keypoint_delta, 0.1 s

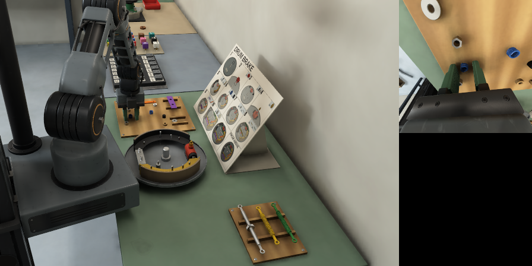R -202 791 1261, 0 100 -1, 96 0 26, 30. Base. Camera 807, 4 56 83, 100 -7 0

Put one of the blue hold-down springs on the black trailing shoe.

R500500500522501506477501494 B500500500
